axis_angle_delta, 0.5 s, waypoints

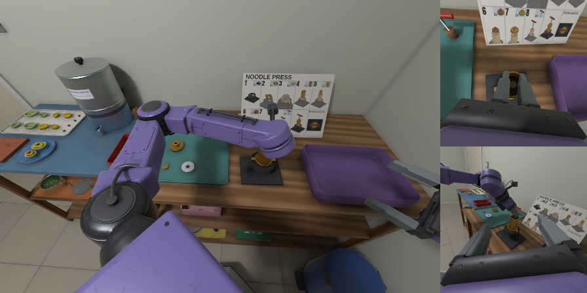R 481 -80 293, 6 100 -7, 94 -3 35, 94. L 524 213 184, 62 30 -72, 44 -90 1, 19. Base. Camera 108 54 612, 49 46 -74, 69 -73 0

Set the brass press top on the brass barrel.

right position: 0.0 0.0 0.0
left position: -4.6 11.0 0.6; rotation: -0.67 -0.07 0.74 23.9; gripper: 5.9
base: 0.0 0.0 0.0
